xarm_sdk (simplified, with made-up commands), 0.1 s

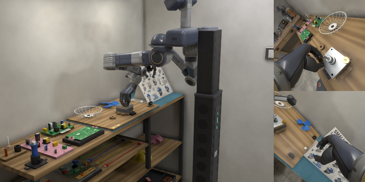R 407 -237 1041, 0 0 -100, 98 21 0, 29, tips 15 25 124, 24 69 125, 6 69 125, -10 41 66, -21 39 59. L 405 80 909, 0 0 -100, -29 -96 0, 13, tips 15 -34 124, 23 -62 125, 6 -62 124, -10 -41 64, -22 -39 58. Base. Camera -680 1646 1476, 52 -82 -24, -84 -53 -2
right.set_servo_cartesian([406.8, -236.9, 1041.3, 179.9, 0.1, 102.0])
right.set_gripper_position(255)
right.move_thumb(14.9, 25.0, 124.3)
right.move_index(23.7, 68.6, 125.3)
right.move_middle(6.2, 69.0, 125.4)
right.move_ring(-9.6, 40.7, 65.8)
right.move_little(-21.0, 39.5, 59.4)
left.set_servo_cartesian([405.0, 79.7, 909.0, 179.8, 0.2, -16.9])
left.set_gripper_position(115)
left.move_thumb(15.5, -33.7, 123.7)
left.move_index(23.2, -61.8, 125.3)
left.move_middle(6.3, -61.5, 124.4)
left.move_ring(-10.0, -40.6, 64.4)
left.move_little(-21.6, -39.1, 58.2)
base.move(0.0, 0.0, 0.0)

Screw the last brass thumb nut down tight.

right.set_servo_cartesian([406.5, -236.6, 1041.5, 179.9, 0.1, 102.0])
right.set_gripper_position(256)
right.move_thumb(15.0, 25.2, 124.4)
right.move_index(23.6, 68.1, 126.0)
right.move_middle(6.2, 69.4, 125.4)
right.move_ring(-9.6, 40.8, 65.4)
right.move_little(-21.7, 39.5, 59.5)
left.set_servo_cartesian([405.4, 80.0, 909.7, 179.9, 0.3, -39.1])
left.set_gripper_position(0)
left.move_thumb(17.0, -51.6, 117.2)
left.move_index(22.4, -52.9, 122.4)
left.move_middle(5.8, -53.0, 120.9)
left.move_ring(-9.9, -40.4, 61.3)
left.move_little(-20.5, -40.0, 55.9)
base.move(-0.1, 0.0, 0.0)
